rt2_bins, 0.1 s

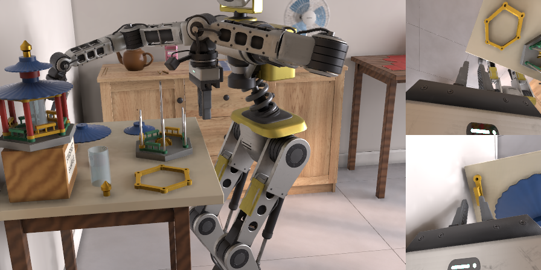R 610 -427 855, 36 -10 -93, -89 26 -38, 26. L 320 310 1014, 0 0 -100, -17 -98 0, 22. Base. Camera 825 1357 1358, -41 -85 -33, -90 44 -2

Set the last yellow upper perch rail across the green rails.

0 128 128 123 128 128 128 195 128 128 128 128 128 128 204 128 128 128
